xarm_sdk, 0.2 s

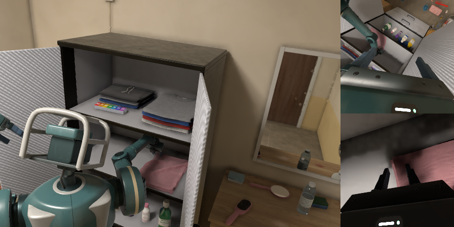R 620 -548 851, 34 -34 -88, -72 -70 -1, 43. L 363 187 1213, 11 -62 -78, 61 66 -44, 110. Camera -732 6 1799, 83 -38 -41, -38 -92 8
right.set_servo_cartesian([619.9, -547.7, 850.7, -179.2, -28.7, -46.2])
right.set_gripper_position(335)
left.set_servo_cartesian([363.4, 187.2, 1212.7, -150.7, 26.7, 151.3])
left.set_gripper_position(850)

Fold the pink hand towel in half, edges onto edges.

right.set_servo_cartesian([619.9, -547.7, 848.0, -179.2, -28.7, -46.2])
right.set_gripper_position(269)
left.set_servo_cartesian([363.4, 187.4, 1212.7, -150.6, 26.7, 151.3])
